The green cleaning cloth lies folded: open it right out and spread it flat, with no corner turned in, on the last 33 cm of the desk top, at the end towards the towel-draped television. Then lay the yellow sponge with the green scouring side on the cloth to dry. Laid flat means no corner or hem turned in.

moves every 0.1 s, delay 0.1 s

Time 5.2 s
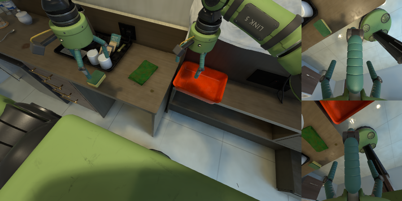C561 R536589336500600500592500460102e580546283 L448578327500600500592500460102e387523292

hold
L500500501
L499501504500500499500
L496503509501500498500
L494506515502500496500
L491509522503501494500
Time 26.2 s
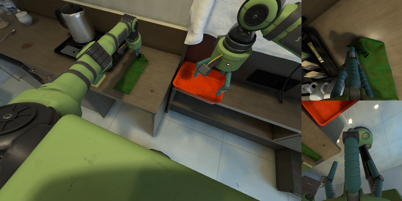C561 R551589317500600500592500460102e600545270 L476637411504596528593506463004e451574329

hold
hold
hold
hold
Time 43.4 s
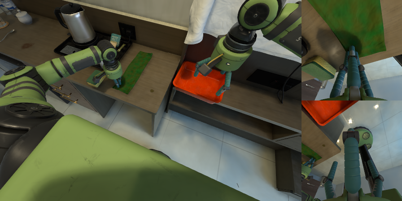C561 R551588318500600500592500460102e600545270 L451643355496600502592504460005e401578308

hold
L499501500
L500496499
L501490499500500500490
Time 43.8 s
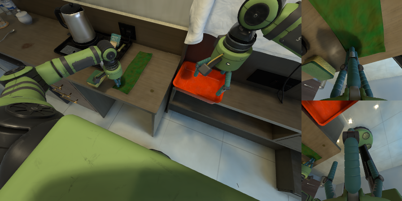C561 R551588318500600500592500460102e600545270 L451643355496600502592504462005e401578308

L503482498
L504478498
L504482498
hold
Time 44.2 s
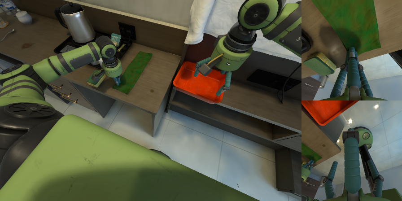C561 R551588317500600500592500460102e600545270 L452637354496600502592504462004e401577308

hold
hold
hold
hold
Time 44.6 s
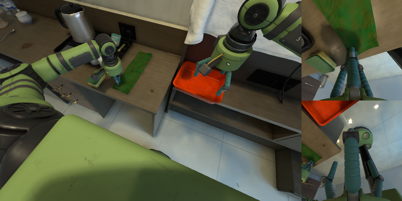C561 R551588317500600500592500460102e600545270 L452636354496600502592504462004e401576308

L506491498500500501500
L513482495
L524470491500500502500
L534464487500500503500
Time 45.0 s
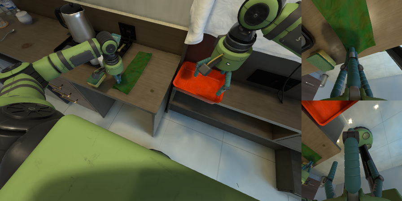C561 R551588317500600500592500460102e600545270 L455632353495600502592505462004e401576309

L545467483501500504500e529501523
L553475480501500504500e536497528
L557491477502500505500e542493530
L558505477502500505500e546494528
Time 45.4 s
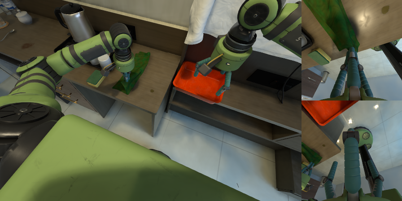C561 R551588318500600500592500460102e600545270 L470622347491600504592510462004e410577316

L553521478502500505500e546501522
L546532482502500505500e545511514
L534537486502500504500e537517506
L524537490502500504500
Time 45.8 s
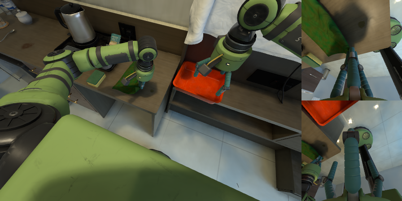C561 R551589317500600500592500460102e600545270 L487629340484599506591517462004e426577324

L515532493
L509526496501500502500
L505515498
L502508499501500501528
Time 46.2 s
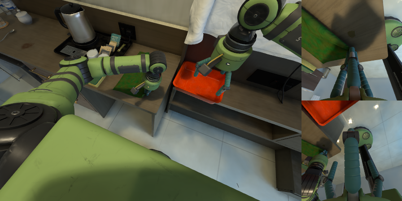C561 R551588317500600500592500460102e600545270 L493640338481598507590520463004e434582324

hold
L500500500500500500500
hold
hold
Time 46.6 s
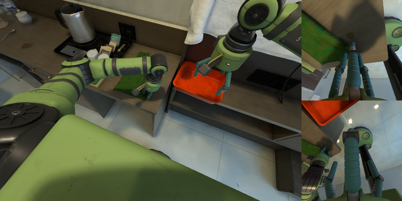C561 R551588318500600500592500460102e600545270 L493641338480598508590521463032e435583324

L504501499499500496500
L508502497497500493500
L513504495496500490500
L515503494495500488500
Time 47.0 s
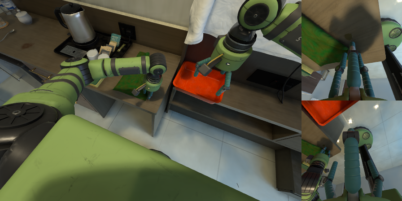C561 R551588317500600500592500460102e600545270 L494641338484598507591517462032e434583323

L516498493495500488500
L514488495496499490500
L507473503498498493500
L498461514500496496497
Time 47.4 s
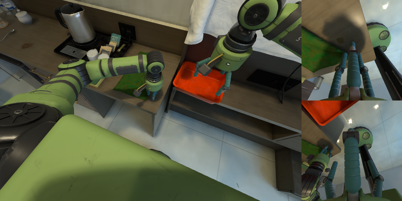C561 R551588317500600500592500460102e600545270 L500639335498600501593502462032e432584322

L487466532503492498500
L478480548504488499500
L473493559505485499500
L471499563505484499500
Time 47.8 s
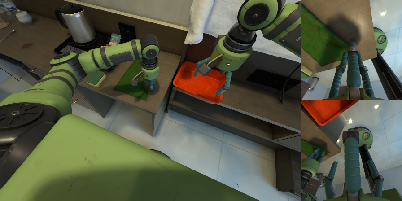C561 R551588318500600500592500460102e600545270 L497630344501600503595500470029e429579324

L471500563506484498500
L471500563506484498496e496489503
L471499563506484498500
L471500563506484498495
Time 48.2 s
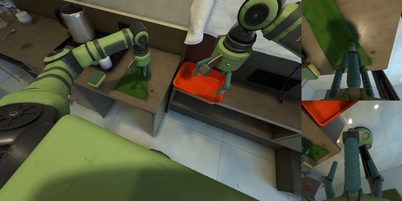C561 R551588317500600500592500460102e600545270 L487629366502600509599499488028e426576324

L472500563506484497500
L472500563507484497500
L473500560506485497500
L476500554506487497500
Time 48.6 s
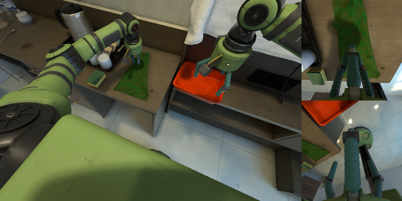C561 R551589317500600500592500460102e600545270 L476629390503599516599496510023e429574326

L481500542505490498500
L487500530504492499500
L493500517
hold
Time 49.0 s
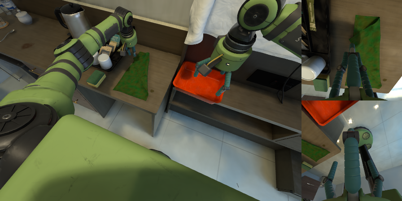C561 R551589317500600500592500460102e600545270 L470629404503598521597493521023e436571329

hold
hold
hold
L503508497497500500500
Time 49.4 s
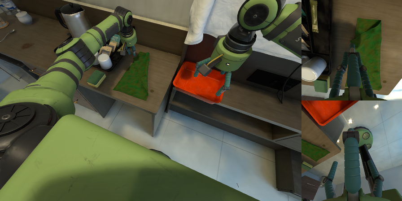C561 R551589318500600500592500460102e600545270 L469629405502598522597493522023e438571329

L505516493494500501500
L509524489492500502500
L509527488491500503500
L508525490492499503500
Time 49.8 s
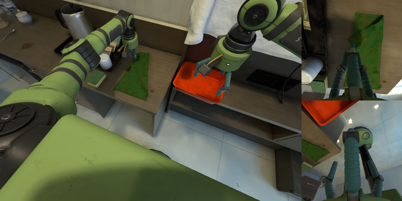C561 R551589317500600500592500460102e600545270 L471635402501599515597495522023e442572330

L505520493
L503515497
L500513498499500500500
L500509499
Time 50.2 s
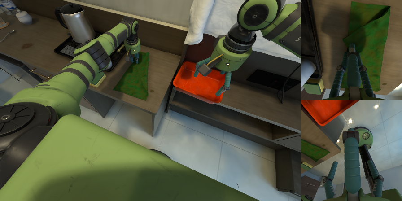C561 R551589317500600500592500460102e600545270 L473641400499600510597499523023e450573330

L500504500500500500477
L500503500500499500500
L500503501500498500500
L499502501500498500500
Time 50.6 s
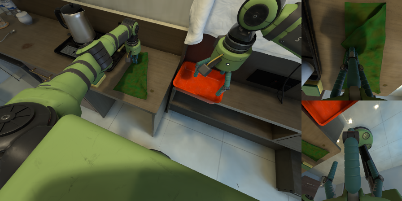C561 R551589318500600500592500460102e600545270 L473643400499600509597499524005e451573330

hold
hold
L500501500
L501496500
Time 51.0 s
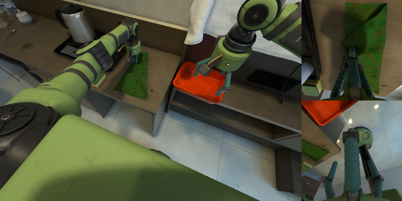C561 R551589318500600500592500460102e600545270 L473643400499600509597498525005e452573330

L502489501
L504482502
L505478502
L504483500
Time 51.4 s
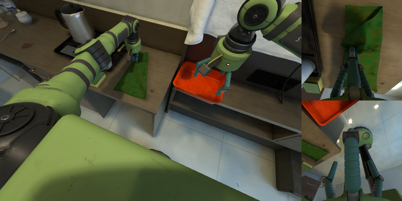C561 R551589317500600500592500460102e600545269 L474639400499600509597499525004e451572330

L502490500
hold
hold
hold
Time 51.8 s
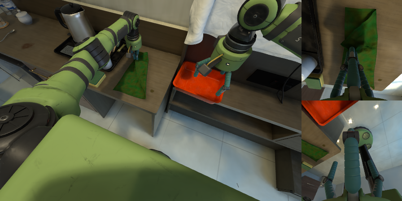C561 R551589318500600500592500460102e600545270 L474636401499600509597499525004e450571331

hold
L506493499501503500500
L512484499503507500500
L521473498505513500500
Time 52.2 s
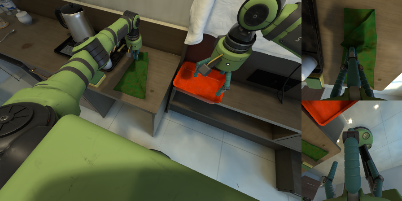C561 R551589317500600500592500460102e600545270 L476635401499599510597498524004e450571330

L530467497506517500500e490491502
L543467496507519501500
L554473496507520501500
L563487496508520501500
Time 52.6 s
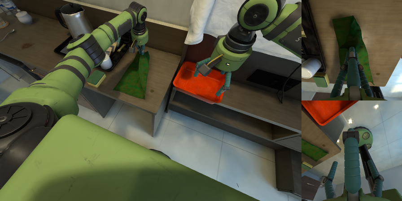C561 R551589317500600500592500460102e600545270 L484625400501599517600498507004e447568331

L565502497509519501500
L561518497509518501500
L554530497509518501500
L542537498508516501500
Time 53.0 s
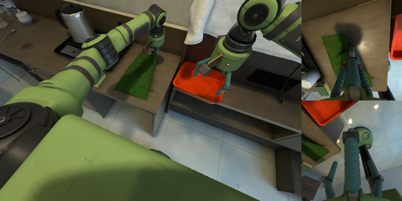C561 R551589318500600500592500460102e600545270 L508625398505596526598500482004e458568331

L529537499507514502500
L518533499505511502500
L511526500503509502500
L505516500
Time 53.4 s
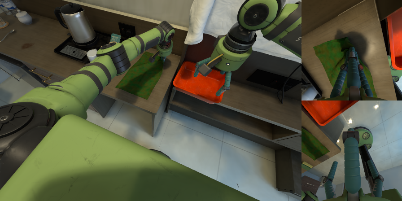C561 R551589317500600500592500460102e600545270 L518637398507594532594504467004e467573328

L502508500501503501528
hold
hold
hold
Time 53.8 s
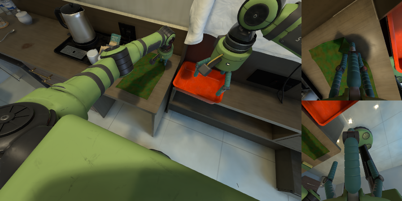C561 R551589318500600500592500460102e600545270 L519640398507594533593506463033e470574326

L500500500500500499500
L507500499501500496500
L515499497501501493500
L521496496502501491500
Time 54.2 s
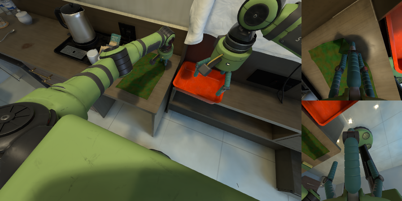C561 R551589317500600500592500460102e600545270 L520640398510594534593504463032e469575326

L522490495503501490500
L514474496502499492500
L501460496499497495507e477488509
L485462493496491496500
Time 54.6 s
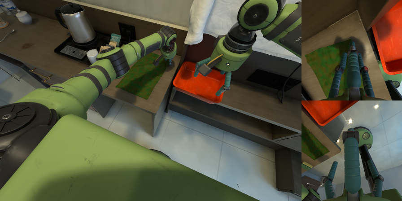C561 R551589317500600500592500460102e600545270 L526637396519592536592496462032e466576327

L473474489493485496511
L466488486491481496500
L464493486490479496505
L463496485490479497500
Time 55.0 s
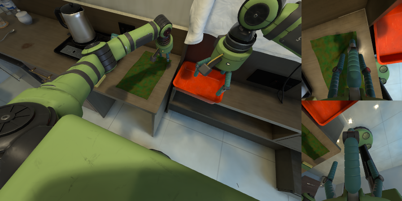C561 R551588318500600500592500460102e600545270 L518626393518593532597489479048e455574329

L463496485490478497505
L463496485491478497500
L463496485491478497505
L464496485491479498500
